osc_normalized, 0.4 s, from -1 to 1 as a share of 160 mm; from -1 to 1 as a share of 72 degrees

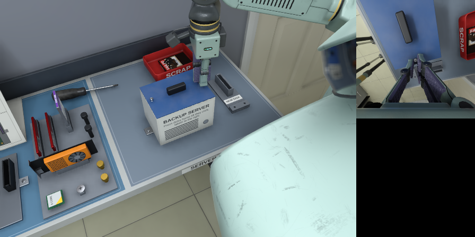R 573 -15 132, 0 0 -100, 96 -28 0, 7. Camera 104 249 611, 60 -24 -77, -42 -91 -4

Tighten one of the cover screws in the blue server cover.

[0.000, -0.001, 0.000, 0.000, 0.000, -0.003, 0.71]
